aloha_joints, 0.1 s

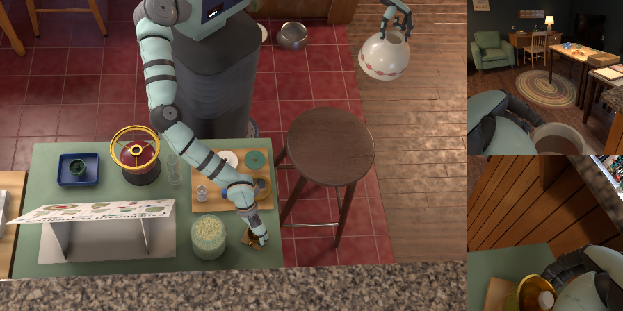R joints 66 47 -77 53 69 -43 59, 663 -334 49, 0 0 -100, 99 -17 0, 47, tips 13 8 105, 18 68 105, 3 67 105. L joints 67 63 -22 115 87 -113 145, 560 223 466, 50 -52 -70, -72 -69 0, 33, tips 12 -7 105, 12 -69 105, 5 -38 52. Torso joints 267. Base. Camera 909 -716 1432, -32 32 -89, 65 76 4
[1.169, 1.092, -0.382, 2.005, 1.520, -1.969, 2.536, 0.42, 0.012, -0.007, 0.105, 0.012, -0.069, 0.105, 0.005, -0.038, 0.052, 1.151, 0.820, -1.349, 0.928, 1.207, -0.743, 1.033, 0.58, 0.013, 0.008, 0.105, 0.018, 0.068, 0.105, 0.003, 0.067, 0.105, 0.267, 0.000, 0.000, 0.000]

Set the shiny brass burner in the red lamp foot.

[1.170, 1.094, -0.381, 2.006, 1.522, -1.970, 2.537, 0.23, 0.015, -0.036, 0.099, 0.015, -0.040, 0.098, 0.005, -0.038, 0.052, 1.154, 0.829, -1.347, 0.943, 1.206, -0.751, 1.042, 0.40, 0.015, 0.044, 0.095, 0.017, 0.044, 0.099, 0.004, 0.054, 0.101, 0.267, 0.000, 0.000, 0.000]
